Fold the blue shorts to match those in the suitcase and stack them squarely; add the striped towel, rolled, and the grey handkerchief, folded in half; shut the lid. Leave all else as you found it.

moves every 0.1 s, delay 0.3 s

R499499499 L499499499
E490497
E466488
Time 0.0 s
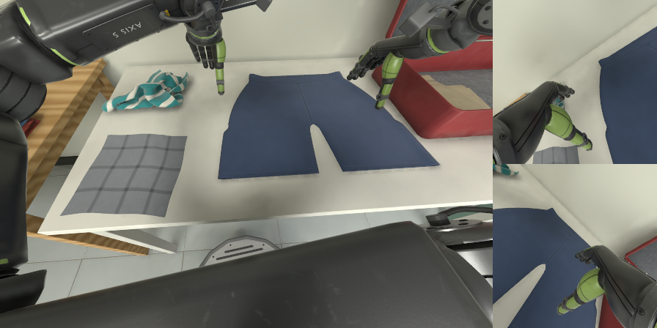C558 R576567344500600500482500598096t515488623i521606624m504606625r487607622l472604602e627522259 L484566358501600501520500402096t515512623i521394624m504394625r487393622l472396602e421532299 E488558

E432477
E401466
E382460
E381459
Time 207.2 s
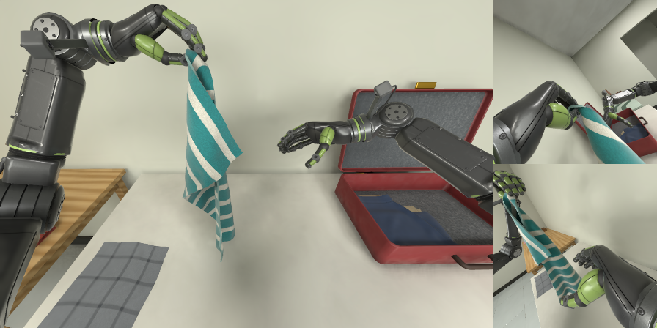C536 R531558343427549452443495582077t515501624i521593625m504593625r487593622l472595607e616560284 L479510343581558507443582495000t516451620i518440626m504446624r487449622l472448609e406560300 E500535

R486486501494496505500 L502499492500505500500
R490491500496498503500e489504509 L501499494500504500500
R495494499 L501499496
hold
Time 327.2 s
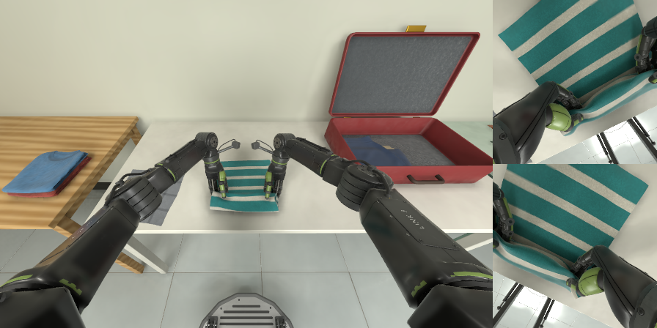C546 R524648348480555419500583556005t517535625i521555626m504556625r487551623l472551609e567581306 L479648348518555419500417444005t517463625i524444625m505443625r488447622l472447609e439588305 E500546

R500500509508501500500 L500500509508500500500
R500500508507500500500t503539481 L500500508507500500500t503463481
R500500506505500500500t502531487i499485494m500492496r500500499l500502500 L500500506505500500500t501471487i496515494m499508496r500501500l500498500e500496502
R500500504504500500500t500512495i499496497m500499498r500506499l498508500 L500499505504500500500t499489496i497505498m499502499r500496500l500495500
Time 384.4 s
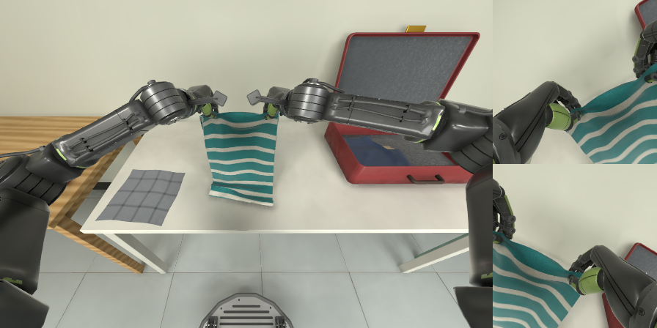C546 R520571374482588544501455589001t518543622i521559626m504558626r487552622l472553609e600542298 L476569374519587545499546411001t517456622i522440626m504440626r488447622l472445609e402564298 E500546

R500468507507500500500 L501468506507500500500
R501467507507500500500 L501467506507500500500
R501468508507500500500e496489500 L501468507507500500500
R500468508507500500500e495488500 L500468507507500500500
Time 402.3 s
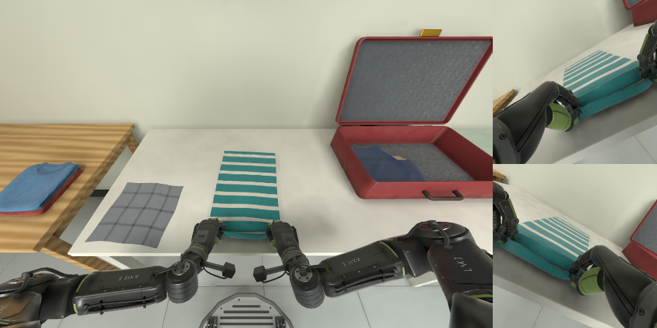C546 R523653310481591537501463593000t518545621i523559626m505558625r487554622l472555609e605597280 L479652313519591536499537407000t520455621i526441626m504446623r488447622l472445609e394608259 E500546

R501499501494500500500 L500498501494500500500
R501498502487500500500 L499497502488500500500i497523491l501501500
R501497503484500500500 L499497502485500500500
R501497503484500500500 L499497502484500500500t502474486
R501497502485500500500i496478491 L500497502484500500500
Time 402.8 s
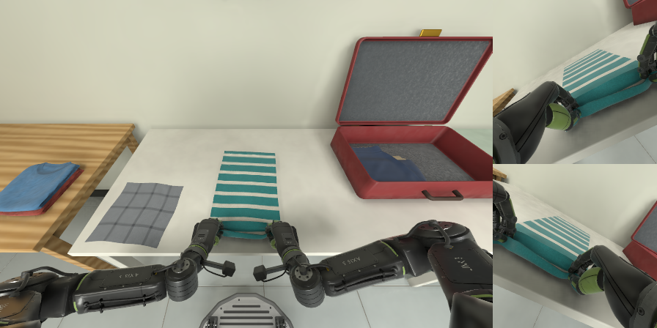C546 R523653311481592533501466594000t518545621i523559626m504558625r487553622l472554609e606596281 L479652313519593533499533406000t517454621i516439626m504447623r488448622l472446609e394608261 E500546

R501497502485500500500e502484510 L500497502485500500500m500506497e500489518
R501497502485500500500 L499497503485500500500i503525490r500501500l500501500
R501498503485500500500i504477491 L498498503485500500500t501473485
R501498503485500500500 L499498503485500500500
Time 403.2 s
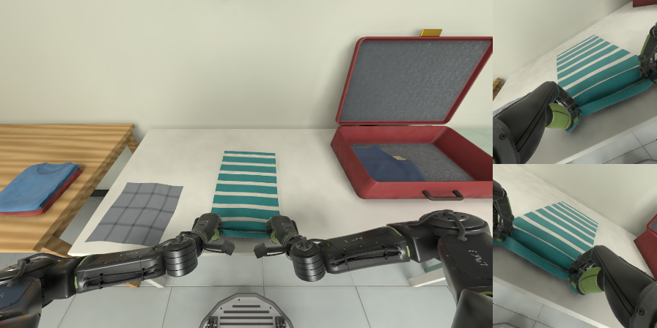C546 R523652311481598508501492600000t516545621i516560626m504556624r487552622l472554609e608588284 L479652313519598507500508400000t519454622i516439626m504447623r488449622l473447609e394603268 E500546

R500498502485500500500t503527485 L500497503485501500500m501504499
R500498503485500500500m500492497r500499500l501499500 L501497503485501500500t496472484
R500498503484499500500e496485510 L500497503485500501500r500501500
R500498504484499500500i496477490 L500498503484500501500m500503498l500501500
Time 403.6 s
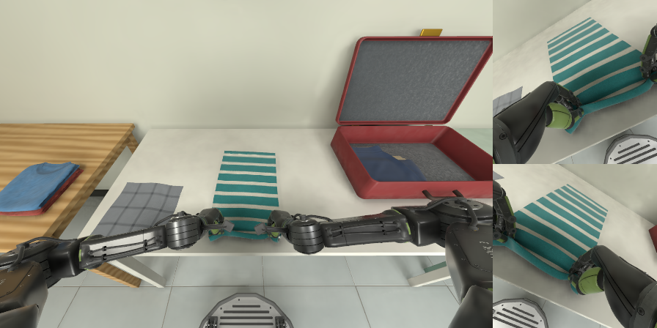C546 R524651312481597486501514599000t520545622i523559626m504555624r487552621l472554609e608582287 L478651314520597485500485401000t524454622i526440627m504450622r488450622l473448609e395599274 E500546

R500498504485500500500t500528485l500499500 L500498504484500500500
R500499503485500500500 L500499504485500500500
R500499503485500500500i500476490r500499500 L500499504486500500500
R500500503485500500500 L500499504485500500500
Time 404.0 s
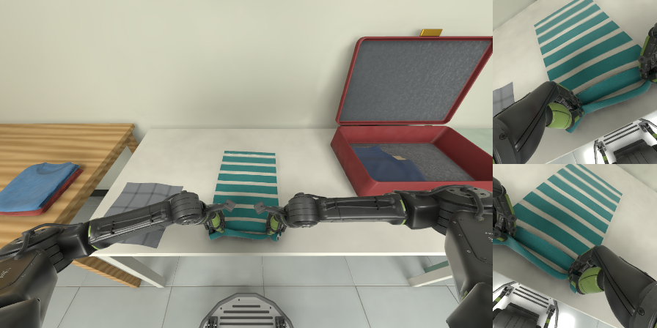C546 R524651313481591463501537593000t518545622i521559626m503553623r487551621l473553609e606577291 L478650314519591463499462407000t524455622i526440627m505451622r488451622l473448609e399597280 E500546

R500500504485500500500 L500500504485500500500
R500500504485500500500m501493497 L500500504485501500500
R501501504485500500500t502528484i500475489 L500501503485501500500
R500501503485500500500 L500501504485500501500
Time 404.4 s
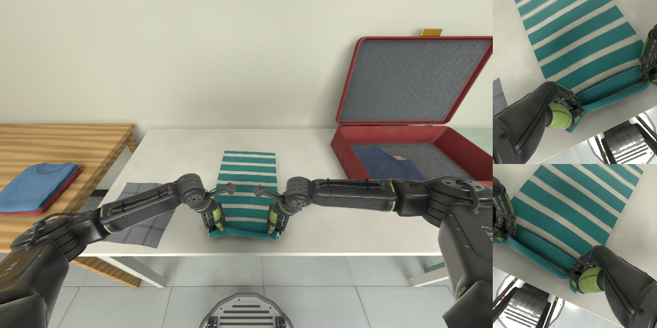C546 R524650313480582446501555583000t518546622i520559627m503553623r487550621l473552609e604576293 L478650315519582445500444417000t524455622i526440627m505451622r488451622l473449609e402596284 E500546

R500501503487500500500t502527484 L500500504487500501500t496472484
R500499502496500500500t501520490i500480492m501496498r500502500l500501500 L500499502497500500500t495479490i494520492m500501500r500498500l500498500
R500498501506500500500t499504498i501490496m501501500r500506500l500505500 L500498501507500500500t492496498i495511496m499495502r500494500l499494500
R500497501513500500500t497492502i501497499m501504502r500508500e508492498 L500497500513500500500t491507501i496504498m499492503r500492500l500495500
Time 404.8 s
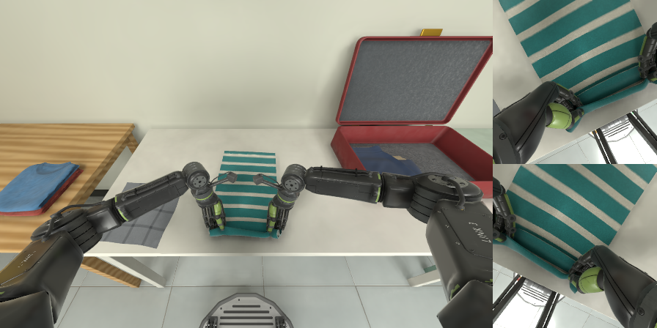C546 R523650315480567429500573569000t518546622i520559627m503553623r487550621l473552609e599577296 L478650317519567428499427432000t524455622i526441627m505451622r488451622l473449609e408596288 E500546

R500497501516500500500t496488502i500499499m501506502r500508500l499507500 L500497500515500500500t491511502i496501499m499490503r500492500l500493500e487496494
R500497502516500500500t496488502i499500499m500506502l500505500 L499497501516500500500t493510502i497500499m500492502l500494500
R500497502516500500500t498491501i499504499m500507501r500504500l500506500 L500497502516500500500t496509501i498497500m500494501r500496500l500494500
R500498502515501500500t500497500 L500498502515500500500t500503500i500497500m500498500r500497500
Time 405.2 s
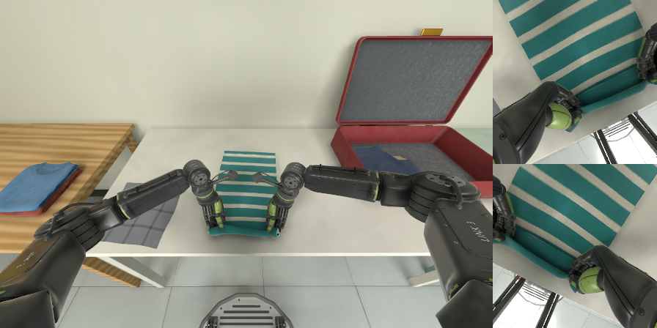C546 R523650316480573434500567574001t517541623i522558626m504556625r487556621l473557609e601575296 L478649318518572434499433426001t518460623i523442626m504445624r488444622l472444609e405595287 E500546

R500498502515501500500t500497500i500504500m500506500r500504500l500505500 L500498502515499499500t501503500i500495500m500497500r500496500l500495500
R500499502515500500500t500499500m500502500 L500499502515499499500t502501500
R500499502515500500500t500497500i500504501m500502500r500504500l500504500 L500499502515500500500t501503500i500496500m500497500r500496500l500496500
R500499502515500500500i500503500l500502500 L500499502515500500500
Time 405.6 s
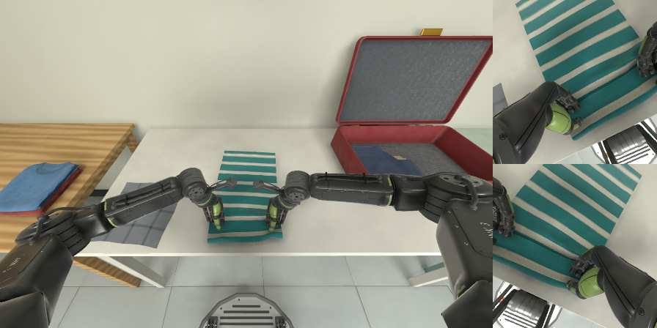C546 R523650318480586453501548588016t515531624i521561625m504563626r487561621l472564609e604575294 L478649320518586452499452412015t514469625i521439625m504438626r488439622l472437609e401595284 E500546

R501499501515500500500t500497500i500503500m500502500r500502500l500502500 L500499501515500500500t500503500i500498500m500498500r500497500l500498500
R500499500515500500500e503506495 L500499499515500500500
R500499499515500500500i500502500r500502500l500502500 L501499499515500499500t500502500i500498500m500498500r500498500l500498500
R500499499515500500500i500501500m500501500 L500499499515500500500
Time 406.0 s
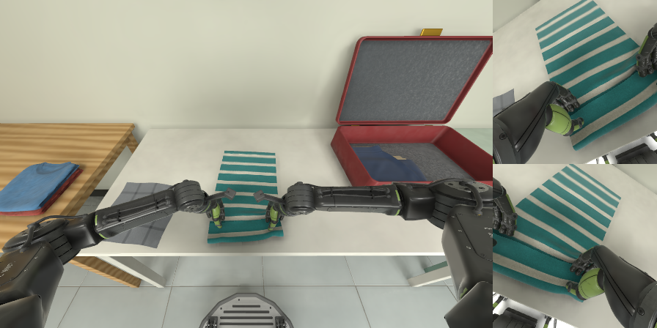C546 R524650320481594471501530596021t515529624i521565626m504565626r487566621l472568609e606576292 L478649322519594471499470405021t515471625i521435625m504435626r488435622l472432609e399596281 E500546

R500499498514501500500 L500499498514500500500
R500499498509501500500 L500499498509500500500
hold
hold
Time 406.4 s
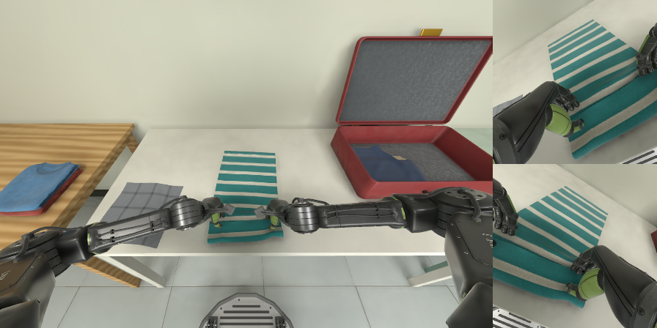C546 R524650321481598495501505600025t515527624i521567625m504567626r487568621l472570609e607582288 L478649323519598495499495400026t515474624i521433625m504433626r488432622l472430609e396600275 E500546

R500499500
Rt500498500i500501500m500501500r500501500l500502500 L500498499t500502500i500499500m500498500r500499500l500499500
R499495499498499500500 L501495494498500500500
R498492498496499500500t500497500i500503500m500503500r500503500l500503500 L501492490496500500500t500503500i500497500m500497500r500497500l500497500
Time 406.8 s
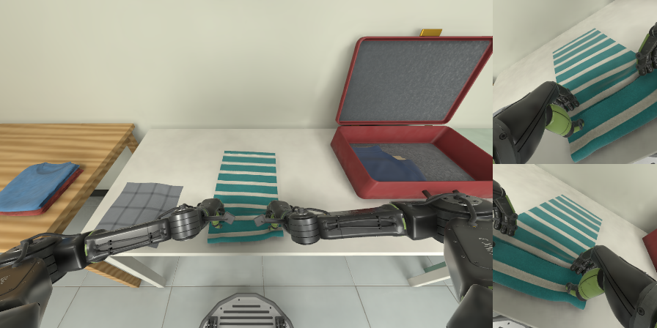C546 R524650321481598501501500600025t515527624i521567625m504567626r487568621l472570609e607582288 L478649323519598500499500400026t515474625i521433625m504433626r488432622l472430609e396600274 E500546

R498492497495500500500 L500492488495500500500r500498500
R498493496495500500500t501495500i500505500m500505500r500505500l500504500 L500494487495500500500t501504500i500496500m500496500r500496500l500495500e498495502
R499496495 L500496488e498497501
R500498495500500500500t500495500i500504500m500504500r500504500l500504500 L500498490500500500500t500505500i500495500m500495500r500495500l500495500e498500498
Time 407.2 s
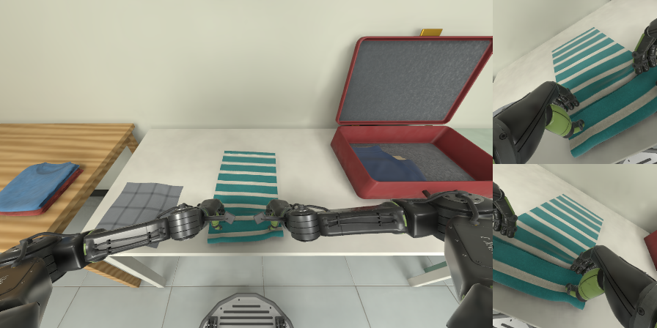C546 R523648321481598497501503600029t514525624i521569625m504569626r487569621l472572609e607581289 L479648321519598497499497400030t514476624i521431625m504431626r488430622l472429609e396600274 E500546

R500500494502500499500i500503500m500503500r500503500 L500500492502500500500
R500499494503500500500t500495500i500504500m500504500r500504500l500505500 L501499494503500500500t500505500i500496500m500496500r500496500l500496500
R500500494503500500500i500504500m500504500r500504500e500501500 L501500494503500500500i500497500m500497500r500496500
R500500494503500500500t500495500i500504500m500504500r500504500l501504500 L500500493503500500500t500505500i500496500m500496500r500495500l501496500
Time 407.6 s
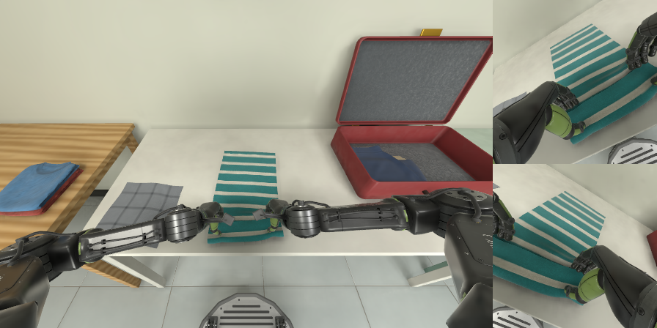C546 R523647319481598493501507600039t515520624i521574625m504574626r487575621l472576609e607580289 L478646316519598493499493400038t515480624i521426625m504426626r488426622l472423609e395599274 E500546

R500499494503500500500t500496500i500504500m500504500r500504500l501503500 L500500494503500500500t500504500i500496500m500496500l501496500
R500500493503500500500t500495500i500505500m500504500r500504500l500504500 L500500495503500500500t500505500i500495500m500496500r500496500l500496500
R501502494504500500500r500503500l500503500 L500501495504500500500m500497500r500497500l500497500
R500504495506500500500t500496500i500504500m500504500r500504500l500504500 L500503495506500500500t500504500i500496500m500496500r500496500l500496500
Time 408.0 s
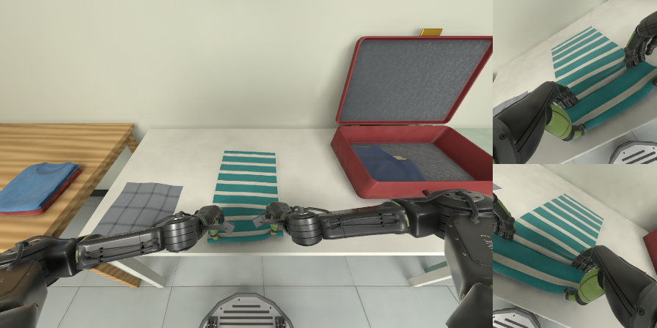C546 R522647317481598498501502600050t515514625i521579625m504580626r487580621l472582609e607581289 L478646314519598498499498400050t515486624i521421625m504421626r488420622l472418609e394600272 E500546

R500507494508500500500 L500508494508500500500
R500510494509500500500t501500500i500499500m500500499r501500500l500499500 L500511494509499500500t501500500i500501500m500500499r500501500l500501500
R500510496506500500500t500501500l500500499 L500510496506499500500t500499500i500501500r500501500
R500508499t500505500i500495500m500496500r500495500l500496500 L501508499t500495500i500505500m500504500r500504500l500505500
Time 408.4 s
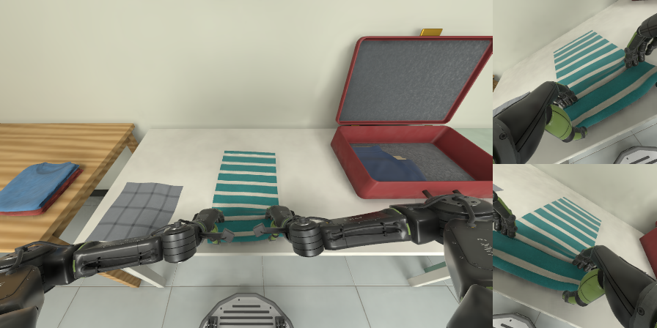C546 R523648315481598506501494600060t515509625i521585625m504584626r487585621l472588609e607585287 L479648312519598505499506400060t515491625i521416625m504416626r488415622l472412609e394602268 E500546

R500505502499500500500t500509500m500498500 L500505502499500500500t500491500m500502500
R500503503498500500500t500504500i500496500m500496500r500496500l500495500 L500502503498500500500t500496500i500504500m500504500r500504500l500504500
R500501502t500504500i500497500m500498500r500494500l500493500 L500500503t500496500i500503500m500502500r500507500l500506500
R500500502500500500500t501516497i500490499m500494500r500494500l500493500 L500500502t501484497i500510499m500506499r500507500l500506500
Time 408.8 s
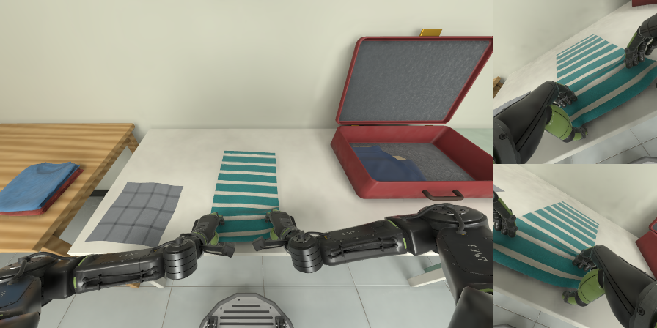C546 R523653315481597512500487599055t515512625i521581625m504582625r488582621l472585609e606588286 L479652312519597512500512401055t515488625i521419625m504418625r488417622l473416609e394604266 E500546

R500500502501500500500t502530492i500483497m500491499r500495500 L500500501501500500500t502470492i500517497m500509498l500505500
R500500502502500500500t503534489i499480496m500488498r500494500l500495500 L500500502502500500500t503466489i500520496m501512498r500506500l500505500
R500500501t502522492i499485496m500489498r500492500l500493500 L500500502i500515497m501511499r500508500l500506500
R500500502501500500500t501507498i500492498m500492499r500491500l500492500 L500499502502500500500t501492498m500508499r500509500l500508500
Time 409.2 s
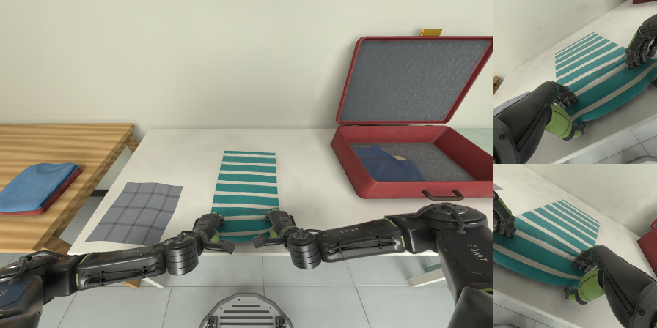C546 R523653316481598511500489599042t515520624i521576625m504578625r488577621l472577609e606588286 L479653313519598511500511401042t515480624i521424625m504422625r488423622l472423609e394604267 E500546

R500500502502500500500t500501501i500494499m500495500r500492500l500493500e499498502 L500499502t499499501i499507499m500505500r500508500l500508500
R500500502502500500500t500499502i500495500r500494500l500495500 L500500502502500500500t499501501i499505499r500507500l500506500
R500500502503500500500t499498502r500495500l500496500 L500500502503500499500t499503502i500504499r500506500l500505500
R500500502503500500500m500498500r500496500l500496500 L500500502503500500500t499503502i500503500m500502501
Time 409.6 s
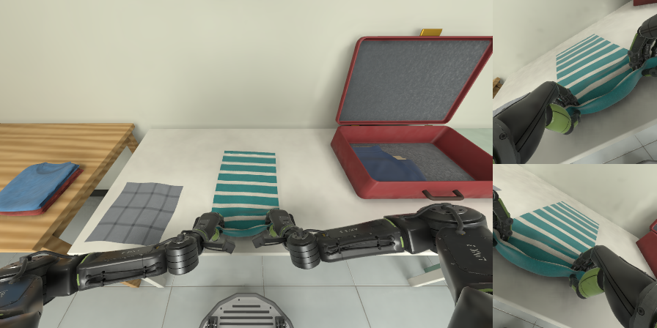C546 R523653317481597514500486599005t517544619i521563623m504566623r488567621l472568609e606588286 L478653314519597514500514401005t517456618i521438624m504434623r488433622l472432609e394604266 E500546

R500500502503500500500t500500501r500497500 L500500501503500500500
R501500502503500501500t500503499i500495499m500498500l500498500 L500500501503500500500t500498500i500505499m500502500r500502500l500501500e500499501
R501500502503500501500t501513495i500489497m500495499r500498500 L500501501503500500500t501486495i500510497m500505499r500502500l500502500
R501500502504500500500t502521490i500485495m501492498l500498500 L500500502504500500500t502480491i499514495m500507498r500502500
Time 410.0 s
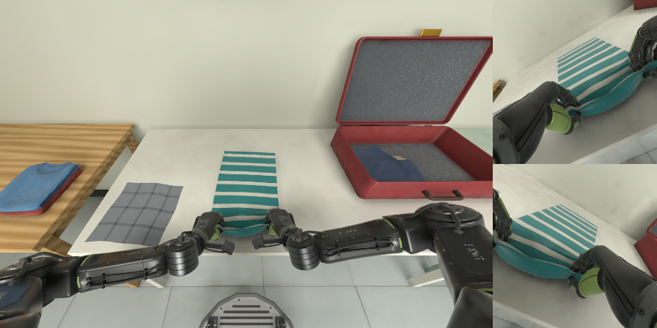C546 R523653319482597518500482598007t516540621i520561624m504563624r488561621l472563609e605589286 L479653316519597518500518402007t517460621i521439624m504437624r488439622l472438609e394605266 E500546

R500500502505500500500t503523489i499484494m501492498r500498500 L500499502505500500500t502477489i499516494m500508497r500502500l500502500
R500499502505501500500t503524489i499483494m500493498l501498500 L500499502505500500500t502476488i499517494m500508497r500502500l500502500
R500498502505501500500t502524488m500492497r500498501l501498500 L500498502505500500500i500518493m500508497l500502500
R500498502504500500500t503525487i499481493m500492497r500498501l500497500 L500498502504500500500t503476488m500509497r500502500l501502500
